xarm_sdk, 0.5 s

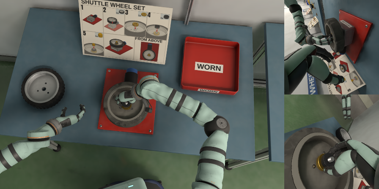R 520 -15 121, 1 0 -100, 12 99 1, 29, tips 9 20 104, 21 61 105, 6 61 105. L 491 201 183, 82 0 -57, 0 100 -1, 52, tips 13 -7 105, 18 -71 105, 4 -72 105. Base. Camera 140 -61 1324, 32 -2 -95, -7 -100 0
right.set_servo_cartesian([520.1, -15.0, 121.2, 179.7, 0.3, 173.3])
right.set_gripper_position(301)
right.move_thumb(8.9, 20.0, 103.7)
right.move_index(21.4, 61.3, 105.2)
right.move_middle(5.6, 61.0, 104.9)
left.set_servo_cartesian([491.1, 201.4, 183.3, -179.5, 55.0, -179.5])
left.set_gripper_position(549)
left.move_thumb(12.8, -7.0, 104.6)
left.move_index(17.7, -71.3, 105.1)
left.move_middle(3.6, -72.1, 105.3)
base.move(0.0, 0.0, 0.0)

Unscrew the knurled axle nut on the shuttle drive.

right.set_servo_cartesian([519.1, -15.7, 120.7, 180.1, 0.2, 182.9])
right.set_gripper_position(170)
right.move_thumb(8.3, 18.6, 103.8)
right.move_index(20.8, 62.0, 105.2)
right.move_middle(6.0, 61.9, 104.9)
left.set_servo_cartesian([491.3, 200.8, 183.6, -179.5, 55.1, -179.6])
left.move_thumb(12.9, -6.7, 104.6)
left.move_index(17.7, -71.0, 105.3)
left.move_middle(3.5, -71.9, 105.3)
base.move(0.0, -0.1, 0.0)
